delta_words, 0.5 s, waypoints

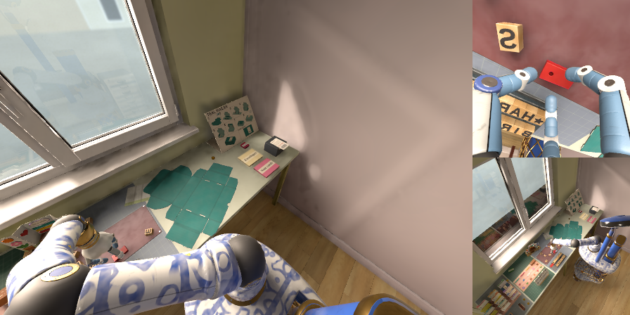R -505 732 191, 0 100 -2, 67 1 74, 43, tips 0 -29 146, 25 15 146, -26 15 146. Base. Head -46 44. Camera 1536, 0 69 72, 100 0 0

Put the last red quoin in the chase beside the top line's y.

R down 4 tipaway 0 close 1t500500501i500500500m500500500 B500500500
